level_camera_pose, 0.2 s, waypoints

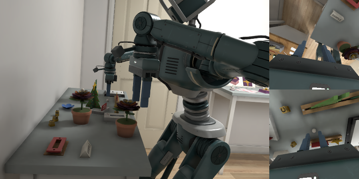R -129 315 1379, 0 100 0, -13 0 99, 28. L 30 160 653, 0 100 0, -34 0 94, 55. Base. Camera 367, 2 20 98, 100 -9 0
R468579595500600500487500599028 L508540413500600500466500594055 B500500500

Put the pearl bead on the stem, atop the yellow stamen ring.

R468586595
